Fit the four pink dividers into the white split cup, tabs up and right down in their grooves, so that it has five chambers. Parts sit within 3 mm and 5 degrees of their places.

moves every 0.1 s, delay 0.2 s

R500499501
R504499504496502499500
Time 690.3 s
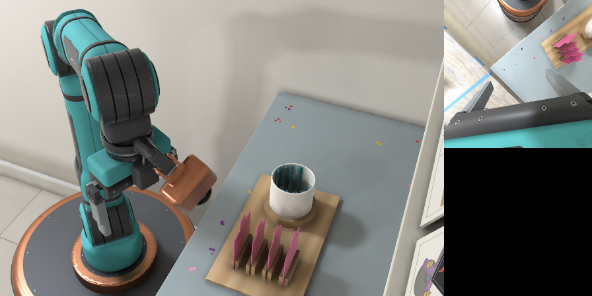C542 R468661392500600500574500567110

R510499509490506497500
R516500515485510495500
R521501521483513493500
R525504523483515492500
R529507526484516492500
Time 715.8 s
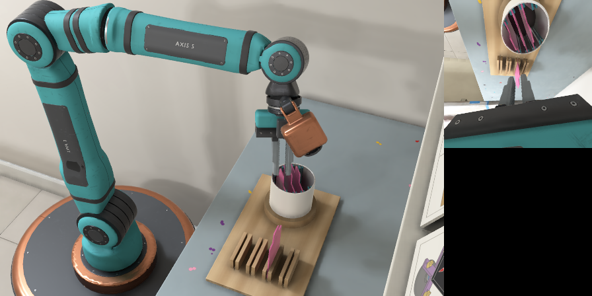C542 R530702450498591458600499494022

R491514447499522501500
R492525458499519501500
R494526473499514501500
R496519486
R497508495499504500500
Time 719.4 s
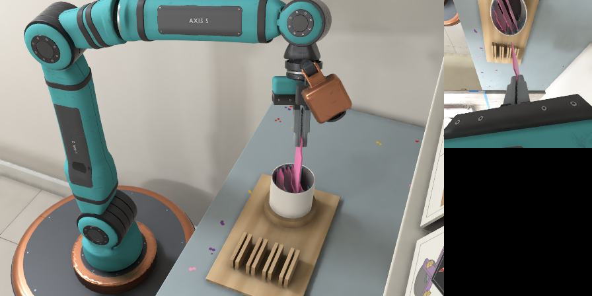C542 R540680457502590457600500506002

R509525525
R503515512
R500505504
hold
hold
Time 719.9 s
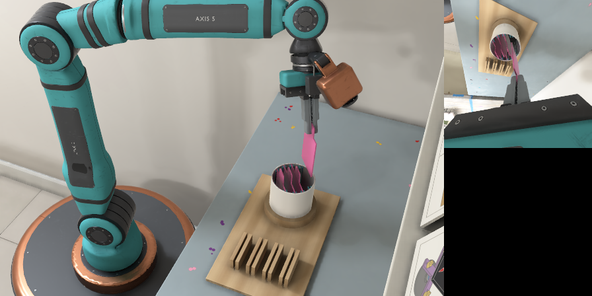C542 R546689471509590458598500520002

hold
R499509500
R499518500
R499521500
R498518500500499500500
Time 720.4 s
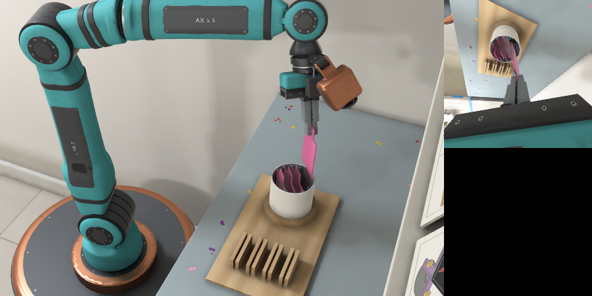C542 R546691471509590458598499520002

R498513500
R498511500
hold
R499503500
hold
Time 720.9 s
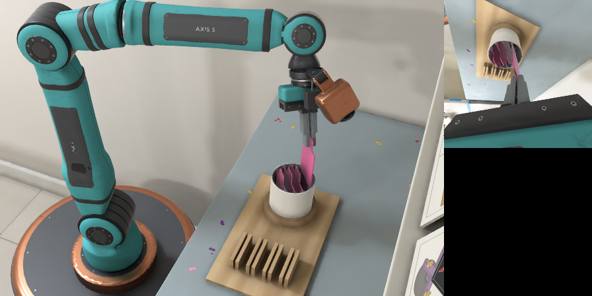C542 R546698471509590458598500520002

hold
hold
R499517500
R499536500
R499552500
R498553501
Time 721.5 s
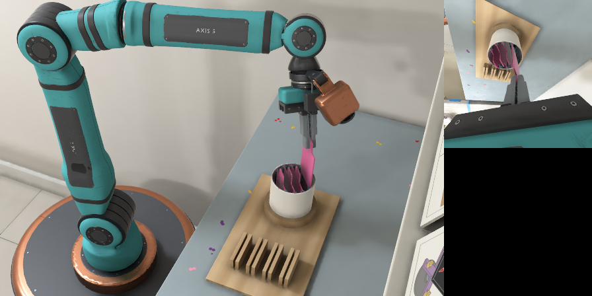C542 R546701471509590458598500520002

R498542501
R498529501
hold
hold
R498501500
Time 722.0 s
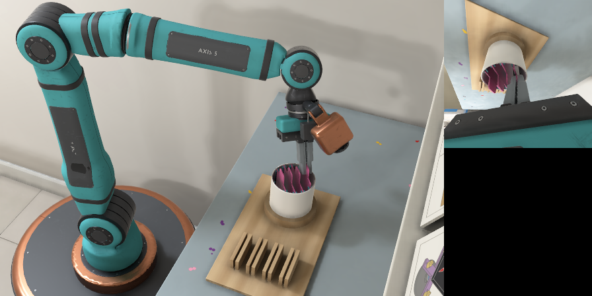C542 R546719471509590458598500520002

hold
R499500500
hold
R499500500500500500510
R499500500500500500508
hold
